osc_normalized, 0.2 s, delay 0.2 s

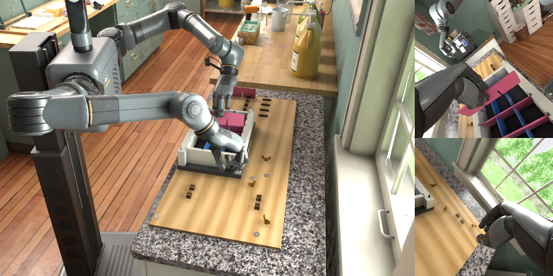R 520 -378 215, -1 0 -100, 100 10 -1, 14, tips 17 32 124, 25 62 124, 6 62 125, -13 40 67. L 500 -9 170, -3 -11 -99, 21 97 -12, 0, tips 17 -39 122, 24 -52 124, 6 -52 124, -13 -42 57. Base. Camera 474 -1245 874, -1 84 -55, 100 2 0

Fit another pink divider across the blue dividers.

[0.000, 0.000, 0.000, 0.000, 0.000, 0.000, 0.69, 0.000, 0.000, 0.000, 0.000, 0.000, 0.000, 0.000, 0.000, 0.000, 0.000, 0.000, 0.000, -0.005, -0.018, -0.032, 0.000, 0.000, 0.000, 1.00, 0.000, 0.000, 0.000, 0.000, 0.000, 0.000, 0.000, 0.000, 0.000, 0.000, 0.000, 0.000, 0.000, 0.000, 0.000]
